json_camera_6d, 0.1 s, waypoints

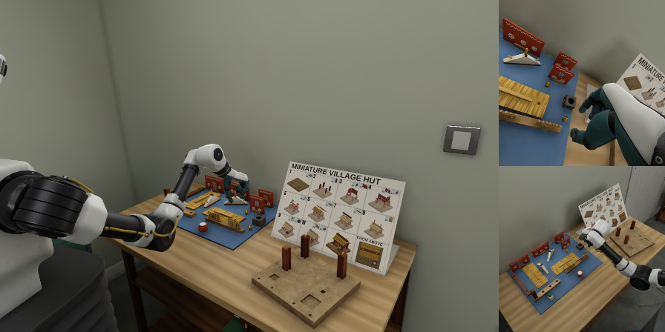R -49 120 1184, 5 94 34, 78 -25 58, 18, tips 15 23 125, 15 70 126, 6 43 74, -10 40 66, -22 39 60. Base. Camera 665, -5 -94 -33
{"arm": {"position": [-0.049, 0.120, 1.184], "rotation": [-0.629, -0.232, 0.742, 0.776, -0.247, 0.580], "gripper": 0.018, "thumb": [0.015, 0.023, 0.125], "index": [0.015, 0.070, 0.126], "middle": [0.006, 0.043, 0.074], "ring": [-0.010, 0.040, 0.066], "little": [-0.022, 0.039, 0.060]}, "base": [0.000, 0.000, 0.000]}

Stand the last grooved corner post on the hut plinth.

{"arm": {"position": [-0.079, 0.112, 1.205], "rotation": [-0.653, -0.224, 0.724, 0.755, -0.266, 0.599], "gripper": 0.018, "thumb": [0.015, 0.022, 0.125], "index": [0.015, 0.071, 0.126], "middle": [0.006, 0.043, 0.074], "ring": [-0.010, 0.040, 0.066], "little": [-0.021, 0.039, 0.059]}, "base": [0.000, 0.000, 0.000]}
